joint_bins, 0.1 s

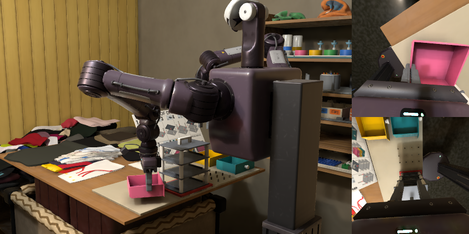R joints 139 42 -124 121 -73 30 72, 410 -180 256, -1 0 -100, -100 -1 1, 36. L joints 108 43 -125 125 -64 -1 44, 366 170 78, 0 -1 -100, 84 -54 0, 2. Torso joints 785. Base. Camera -620 990 554, 71 -69 -17, -70 -72 0

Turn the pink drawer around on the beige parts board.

128 128 128 128 128 128 128 84 126 133 130 125 126 129 92 0 128 128 128 128
